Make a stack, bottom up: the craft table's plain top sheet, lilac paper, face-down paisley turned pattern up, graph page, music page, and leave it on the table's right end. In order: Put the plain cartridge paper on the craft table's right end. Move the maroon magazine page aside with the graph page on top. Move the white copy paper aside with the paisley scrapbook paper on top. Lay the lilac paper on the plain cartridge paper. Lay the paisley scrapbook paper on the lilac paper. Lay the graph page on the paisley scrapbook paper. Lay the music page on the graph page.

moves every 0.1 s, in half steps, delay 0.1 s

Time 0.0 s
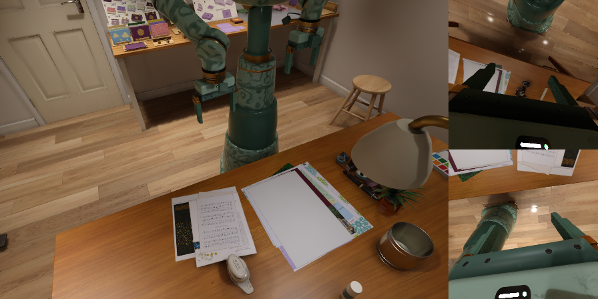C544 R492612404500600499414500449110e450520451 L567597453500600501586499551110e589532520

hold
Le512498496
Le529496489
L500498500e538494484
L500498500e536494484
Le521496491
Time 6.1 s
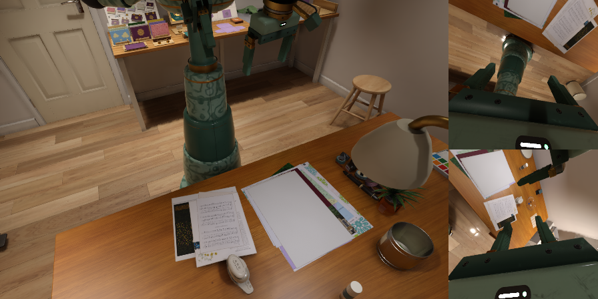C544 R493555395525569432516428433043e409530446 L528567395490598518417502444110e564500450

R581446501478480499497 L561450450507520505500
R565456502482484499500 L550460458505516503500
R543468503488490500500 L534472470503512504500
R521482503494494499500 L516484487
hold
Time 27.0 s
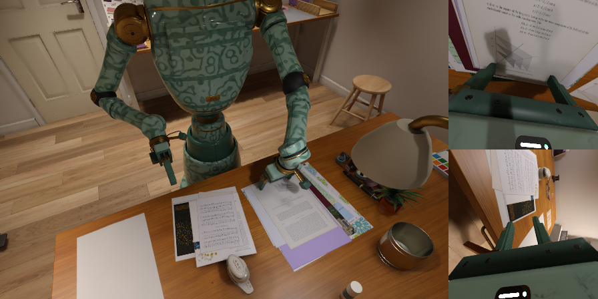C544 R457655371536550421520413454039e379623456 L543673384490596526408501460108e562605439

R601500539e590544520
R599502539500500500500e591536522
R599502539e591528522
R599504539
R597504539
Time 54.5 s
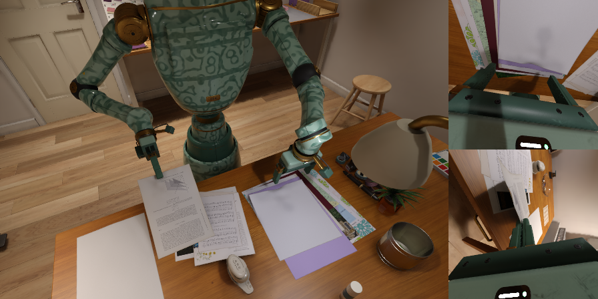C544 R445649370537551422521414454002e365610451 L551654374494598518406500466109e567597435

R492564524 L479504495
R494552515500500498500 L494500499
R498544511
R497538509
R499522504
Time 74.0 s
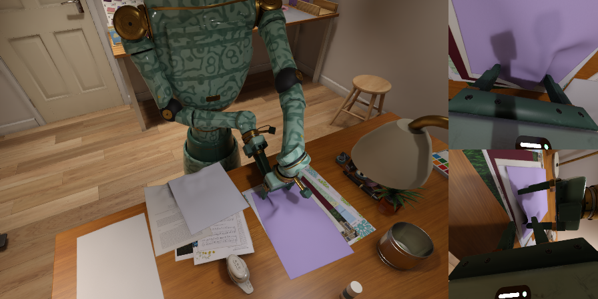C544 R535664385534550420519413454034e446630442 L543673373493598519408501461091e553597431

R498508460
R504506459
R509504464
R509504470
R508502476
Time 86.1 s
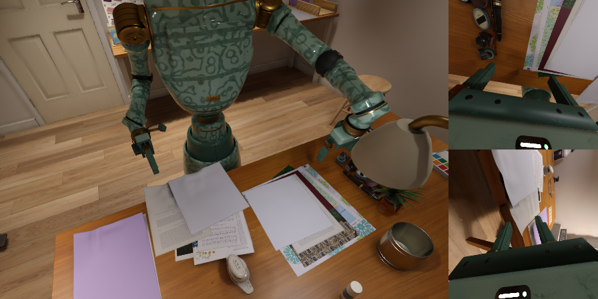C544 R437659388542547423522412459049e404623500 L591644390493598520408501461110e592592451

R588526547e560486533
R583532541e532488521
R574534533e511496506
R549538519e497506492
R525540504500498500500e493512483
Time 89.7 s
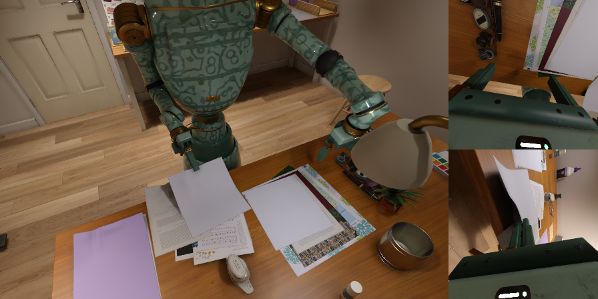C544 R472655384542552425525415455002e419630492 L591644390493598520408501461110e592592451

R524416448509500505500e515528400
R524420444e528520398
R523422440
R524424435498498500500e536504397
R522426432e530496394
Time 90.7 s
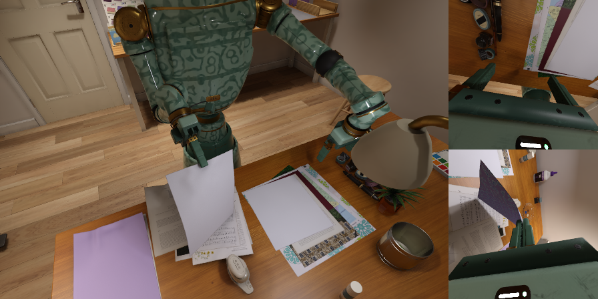C544 R484616352541555427527417452002e437632443 L591644390493598520408501461110e592592451

hold
hold
R500500502
hold
hold
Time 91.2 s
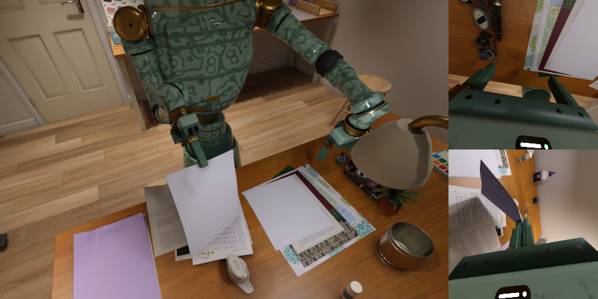C544 R484615351541555427527416452002e438632441 L591644390493598520408501461110e592592451

R500500500517524467500e518500511
R500500500536550436500e522498513
R500500502543556426500e507500503
R498498502543556424500e500500500
R498498500543556424500e504500501
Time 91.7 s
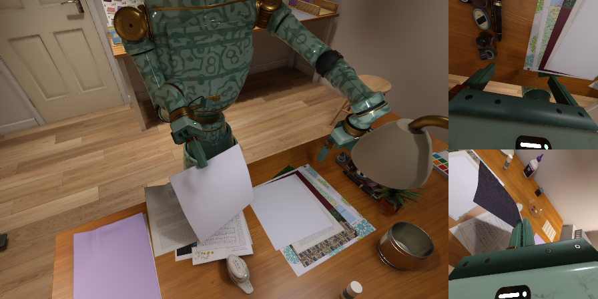C544 R485615351541554427469432433002e441632442 L591644390493598520408501461110e592592451

R500498500543556424500e500500498
R500500502545556424500e491500495
R500500500545556424500e500500500
R500498500543556424500e504500501
R500498502543556424500e496502499
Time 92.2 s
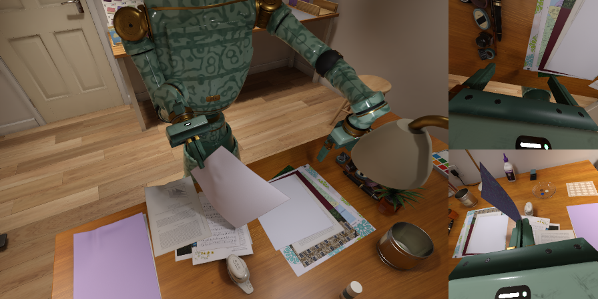C544 R484615351541555427411506455002e441631442 L591644390493598520408501461110e592592451

R498498502543556424500e500500502
R495500497539552429500e500500498
R485500480527536451500e483500482
R469500460512518476500e479496469
R452502439509514482500e482490462
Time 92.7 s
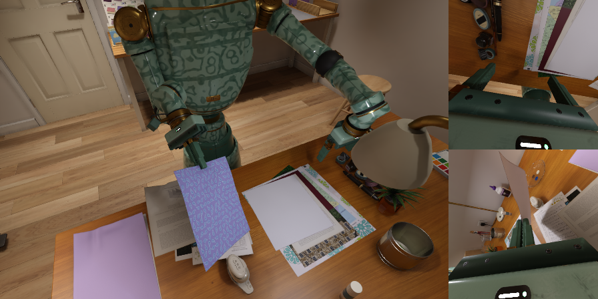C544 R482615348541554426423564505002e440632441 L591644390493598520408501461110e592592451

R441502424509516482500e485486454
R436500417509516480500e484484448
R434502415509518480500e484480448
R434502415509518480500e482476448
R434500417509518480500
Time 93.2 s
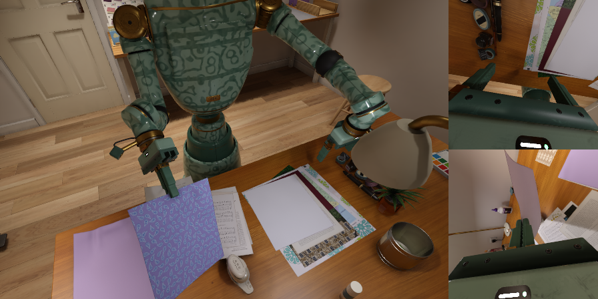C544 R466616326540554426439576522002e435627427 L591644390493598520408501461110e592592451

R434500417509518480500
R436502415509516480500
R434502415509516480500
R432502416509518482500
R433502420509518480500
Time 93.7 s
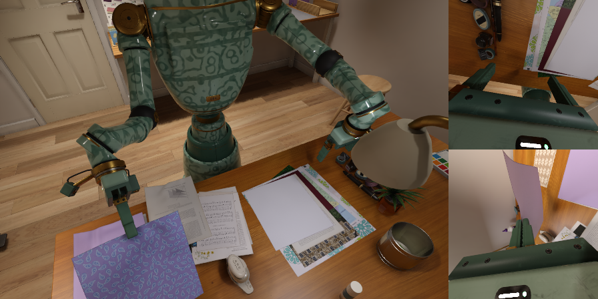C544 R447617302539553425459583538002e429618411 L591644390493598520408501461110e592592451

R432506428509518480500
R431518460508516485500
R435532500504510489500
R449542538
R461546563500502498500
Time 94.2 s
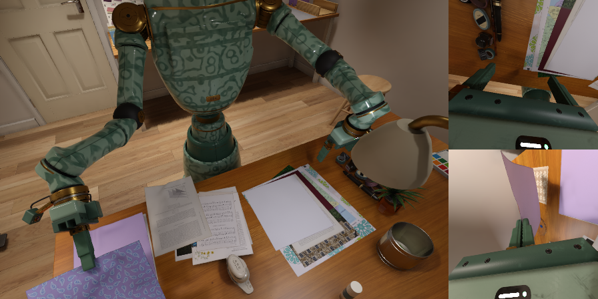C544 R429622292537553423478585548002e422609402 L591644390493598520408501461110e592592451

R467546572
R467548572
R468552570498498500500
R470554569
R472560565500500498500
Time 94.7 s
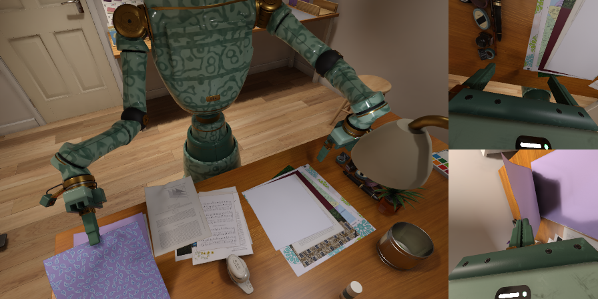C544 R421634309536552423478585547002e417624420 L591644390493598520408501461110e592592451

R475566561500500498500
R476572552
R481574546e500518549
R485572535498500498500e504514536
R490564526
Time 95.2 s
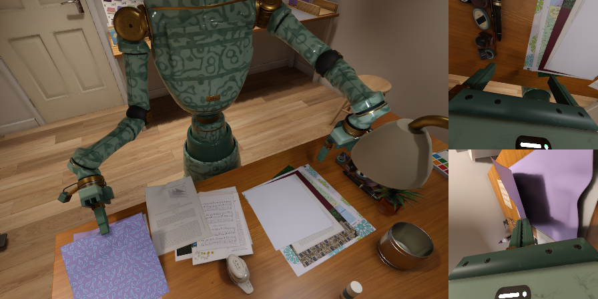C544 R413655326537551422479586546002e415632437 L591644390493598520408501461110e592592451

R493554517
R496542511
R499524504
R500506502
hold
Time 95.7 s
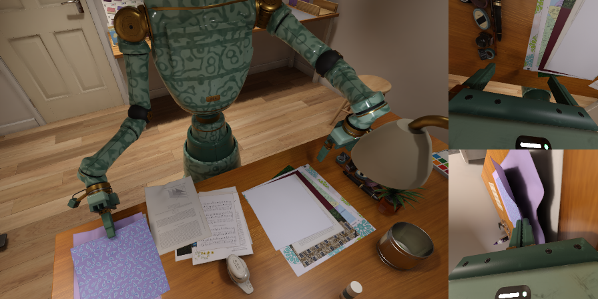C544 R412666329537550422479586546002e414633441 L591644390493598520408501461110e592592451

hold
hold
R500498500500500500524
R501492496
R501486496
R494488511
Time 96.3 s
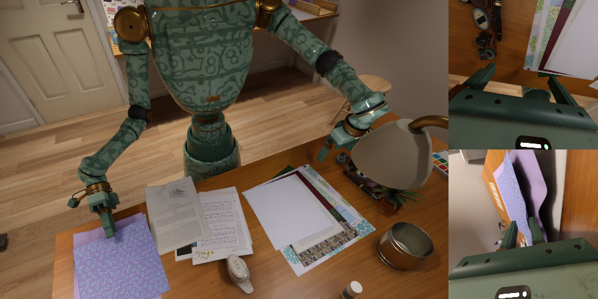C544 R412665329537550422479586546026e414633440 L591644390493598520408501461110e592592451

R485494531
R481496544
R478496550
R473492557e492506550
R473490559
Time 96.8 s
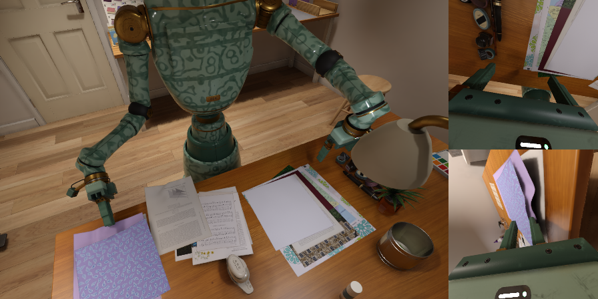C544 R408664337536551422479586546026e412635449 L591644390493598520408501461110e592592451

R476490550
R480490540497496505500
R488494524481476533500
R495498509466456566500e478496514
R500500500462448579500e479496507
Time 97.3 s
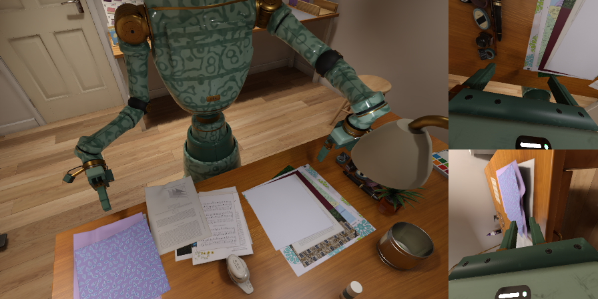C544 R402661350537550422458584533026e408635460 L591644390493598520408501461110e592592451

R500500500460448581500
R498500500460448581500
R500500502460448581500e475494508
R500500502460446581500
R500498500458446582500e475492506
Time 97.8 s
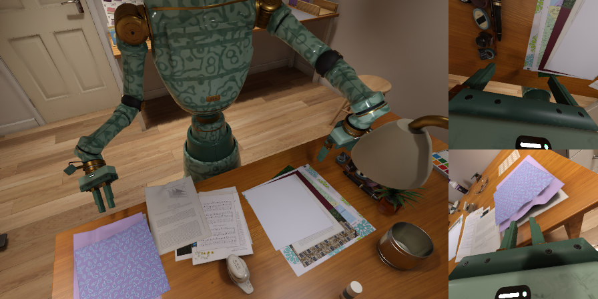C544 R402661350537550422407527474026e401633462 L591644390493598520408501461110e592592451

R500500502458448582500
R498500502460448581500
R498500502460448583500e474490504
R501500504462450577504
R505496517474466553500
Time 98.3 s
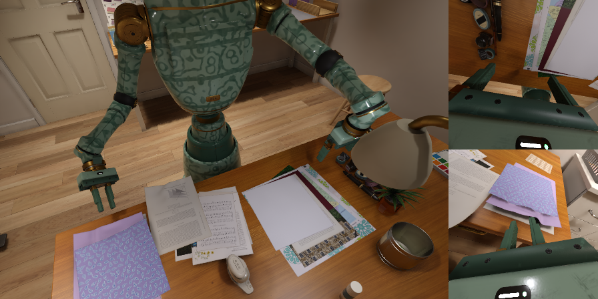C544 R402661350537550422444444438026e393631464 L591644390493598520408501461110e592592451

R512494537486484527508
R519492556489488520500e511498559
R523492571487486522507e515494572
R526494575486486525500
R532494572486486525505
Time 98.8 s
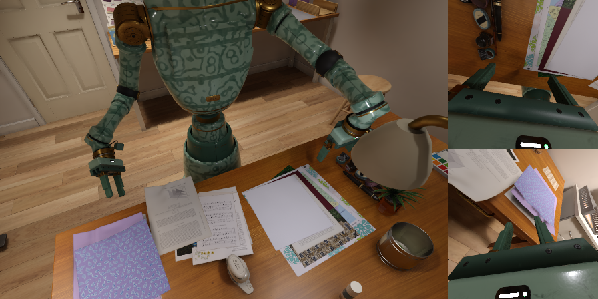C544 R407660364536550421476423441045e393629477 L591644390493598520408501461110e592592451

R541500568486484525500
R551508565486484525500e532486564
R566516556485486523500e549492557
R578522548487486522500e554494546
R582526542489488522500e552492536
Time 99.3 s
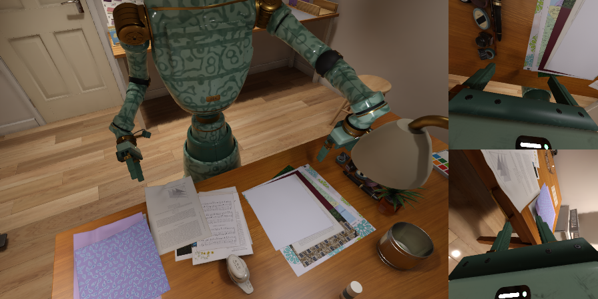C544 R421662381535548420504413450050e401625496 L591644390493598520408501461110e592592451

R575528537489488518500e547494529
R554532520492492511500e530500509
R531532501497496505500
R514520496500498502500
hold
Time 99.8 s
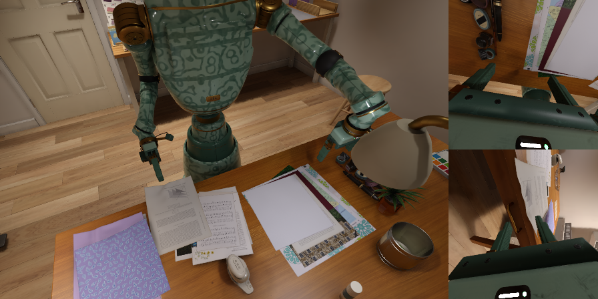C544 R436671387535547419519412457050e412625501 L591644390493598520408501461110e592592451

hold
hold
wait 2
R508498489
R517498477
R522500472
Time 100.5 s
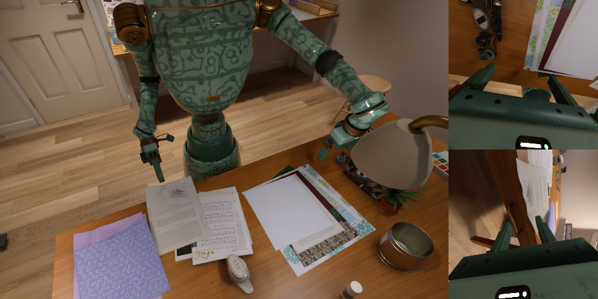C544 R437671386535547419519412457050e413626499 L591644390493598520408501461110e592592451

R522500470
R520500473e508514474
R517498477500500500484
R510494486
R504490497500500500467e497500496
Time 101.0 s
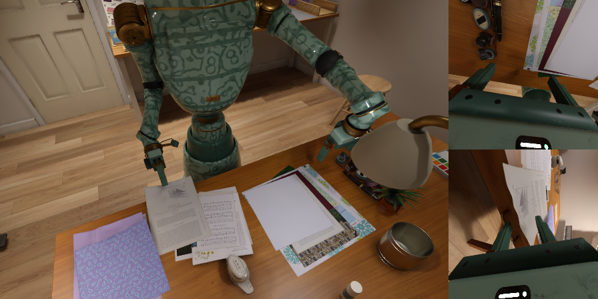C544 R442671378535547419518412457050e417629493 L591644390493598520408501461110e592592451

R500488500
R500488500500500500483
R500488500
R500490500
R500494500
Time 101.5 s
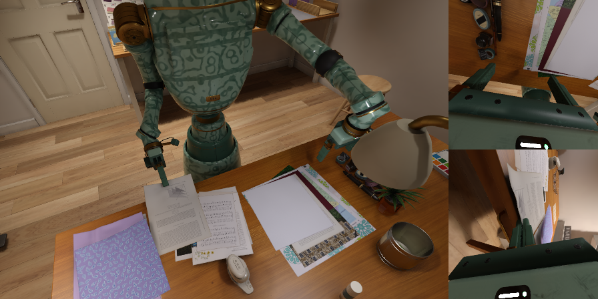C544 R443668377535547419518412456002e418629492 L591644390493598520408501461110e592592451

R500494498
R505480491e503504491
R509462482502500502500e503508483
R512444472507500503500e503512469
R514428463509500505500e500518451
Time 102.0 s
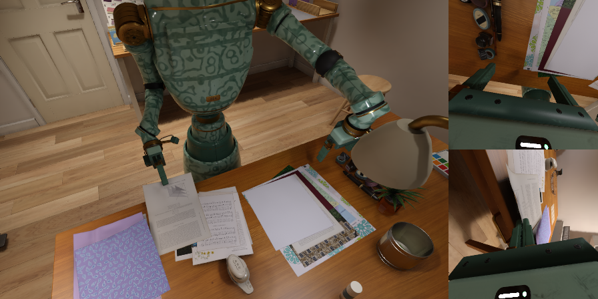C544 R444663375535548420519412456002e419630491 L591644390493598520408501461110e592592451

R514420459509500505500e504520437
R515418457509500505500e519520426
R517420453509500505500e531518416
R517422451e534512408
R516424447e532506406
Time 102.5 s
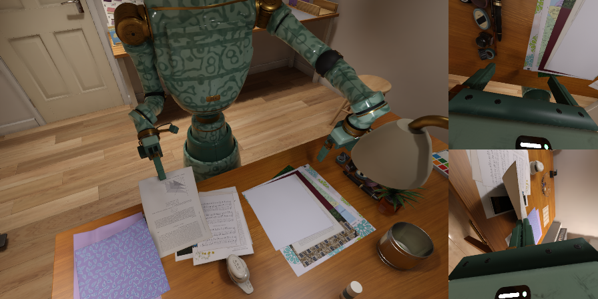C544 R449642363533556424522417449002e423635473 L591644390493598520408501461110e592592451

R515424443e529500404
R515426439498498500500e529492402
R513428439
R513430439498500500500
R511432444
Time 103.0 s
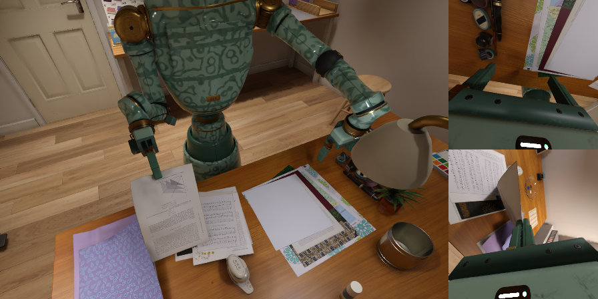C544 R452623349533556424522417449002e431634446 L591644390493598520408501461110e592592451

R509446454498500498500
R507462468e516482459
R504478485
R500492498498502500500
hold
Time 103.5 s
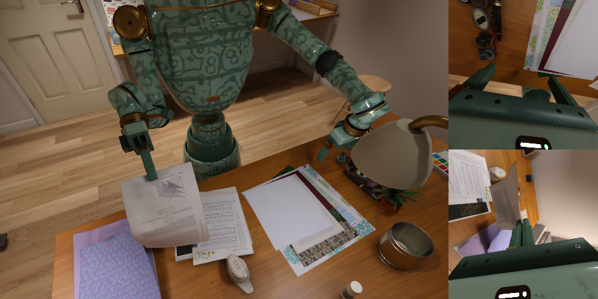C544 R455609336534555424521416449002e435629430 L591644390493598520408501461110e592592451

hold
R500500500
hold
hold
hold
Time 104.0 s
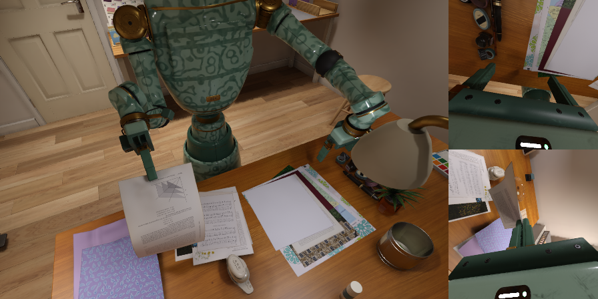C544 R455609336533554423521416450002e435629430 L591644390493598520408501461110e592592451

B500499499
B502492491
B506478475
B510465460
B512458452
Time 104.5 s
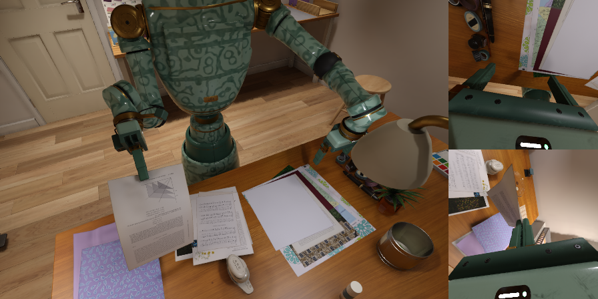C544 R446608335530554422520416449002e429629429 L584644384493598520407500464110e586592444

B511457452
B509465460
B506479475
hold
hold
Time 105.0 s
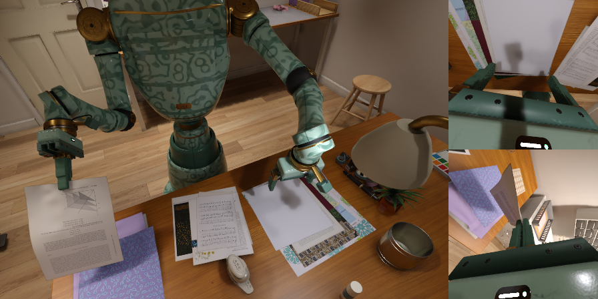C544 R403609330519554418511416447002e402629427 L546643358497598521402502479110e560592418

hold
hold
hold
hold
hold
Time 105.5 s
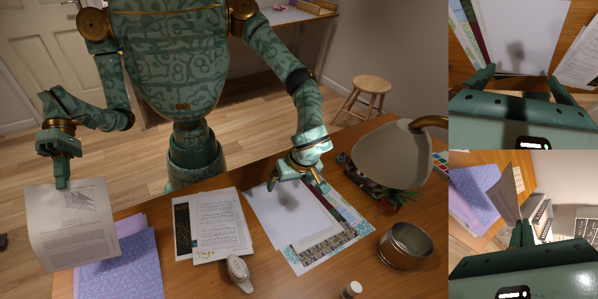C544 R403609331518554418511416447002e401629427 L546644358497598521402501479110e559592418

hold
hold
hold
R502498498
R509500482500498500500
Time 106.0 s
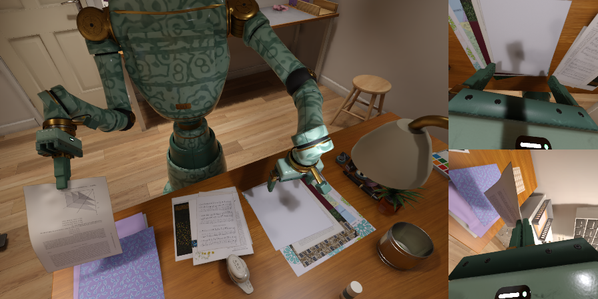C544 R404609331518554418511416447002e402629427 L547644358497598521402501479110e560592418

R520500460500494500500
R532502436500492500500
R542502420498490500500
R545500416498490500500e503464445
R545500414498490500500e507458442
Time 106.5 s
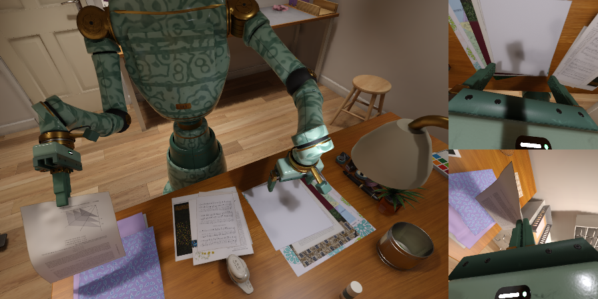C544 R410610317523554419515416448002e400624418 L547644358497598521402501479110e560592418

R547502414498490500500e503454443
R545502414498488500500e501448441
R545502414498488500500
R540506423498488498500
R521524466498490498500
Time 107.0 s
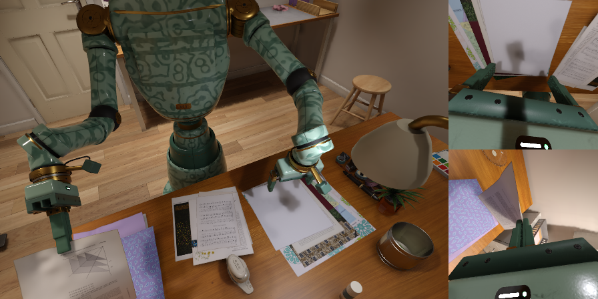C544 R422611295531554422520416450002e401610401 L547644358497598521402501479110e560592418

R496542515498494500500 L496500503
R479546548 L475502506
R472544563498498498500 L451508508502502500496
R470544567e484560565 L425514512502504502500
R468544568 L405518513502504502494
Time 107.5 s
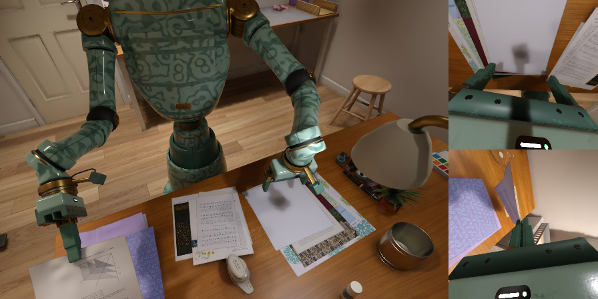C544 R423620294535553423522415452002e397615407 L543644358497598521402501479110e558593417

R468546568 L399520516504504501500
R470550566500500498500 L397520516504504501497
R471554561 L399520514502504502500
R473560557e482532568 L399520514502504502500
R476564552e488526565 L399520516504504501500
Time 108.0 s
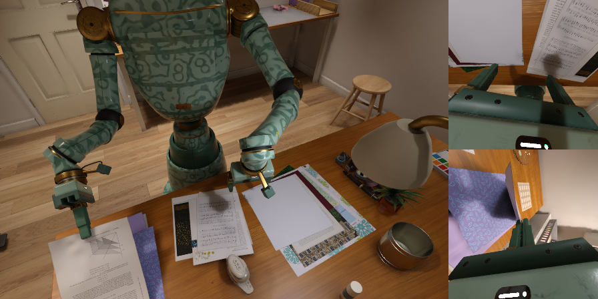C544 R414634314536552422522414453002e391628425 L514651362497597524401501484100e548598413

R479568548e485520561 L403520515504504501496
R480572542498500498500e484516555 L421516512
R483574535e485512547 L443510509500502502500
R488564526e487508532 L472506504
R493554519e491504522 L492502501
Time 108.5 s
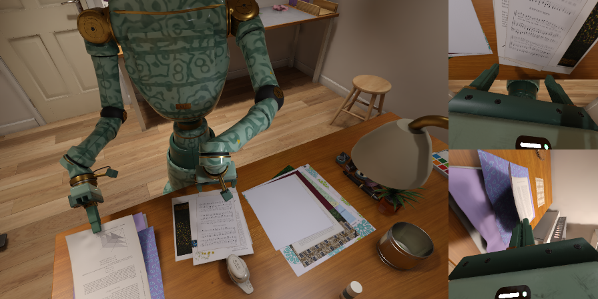C544 R408654326536551422521414454002e387634441 L491655366497596527401501487096e534601410

R496546513500500500500e494502515
R497536507e495500507
R499522504e497500505
Re500500502 L502498500
R500500502
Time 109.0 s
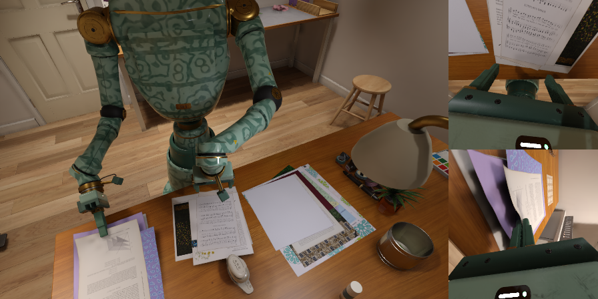C544 R406665329536550422521414454002e386634445 L489656366497596527401500487096e533601410

hold
hold
hold
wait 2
R502492498498500500524 L498520500
R502484498 L497542496
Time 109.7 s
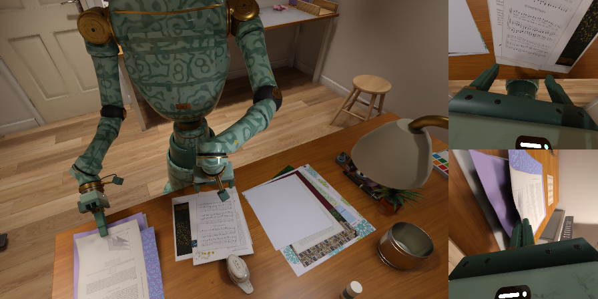C544 R406665330536551422522414454002e386634445 L490656366497596527401500487096e533601410

R492486515 L499556496500502498500
R483492535 L500560498
R479494548e485504547 L500548500
R482492555500500498500e488504554 L500536500
R502488564e500504563 L500526500
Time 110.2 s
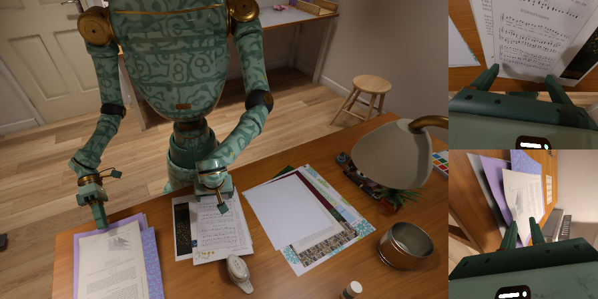C544 R403663336536550421522414455026e383635451 L489670365498596528401501488096e526605411

R523484569e515504567 L500516500500500500500
R541482568e533502566 L500506500
R548484561
R532490535e510496535
R512498510e475496508
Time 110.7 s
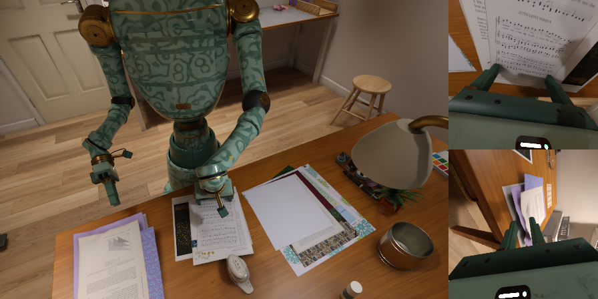C544 R409659353536550421521413455026e389635469 L489673365497596528401501488096e524606412

R507500503e467496499
R537498518500504500500e521500519
R568496534500510500500 L502504502
R553494526e545498527
R520496509e478498503
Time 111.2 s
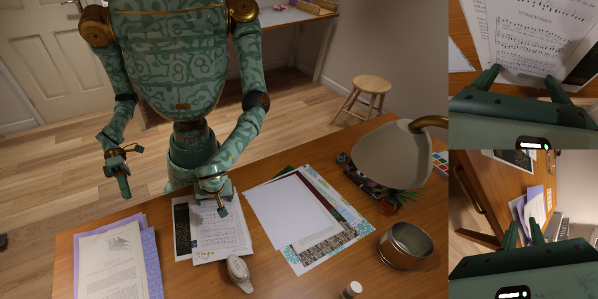C544 R417658358535550421520413454026e393635475 L489673365498596528401501488096e525606412

Re448498490
R505502503500502500503e452498489
R543500515500506500500e511500508
R573498527500508500500e571498527
R556498520500506500500e545498517
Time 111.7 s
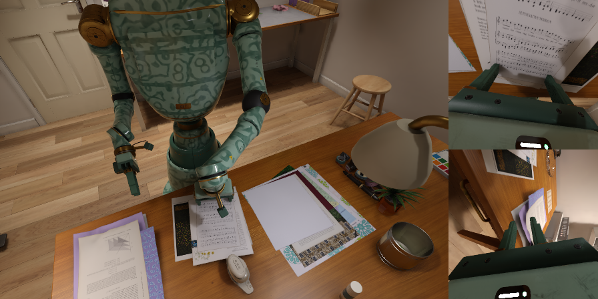C544 R426658362531550419518413453029e388634475 L489673365498596527401501488096e525606412

Re483500495
Re451502481
R511500504500502500500e463502484
R551498518500506500500e528500508
R573498525500508500500e570498523
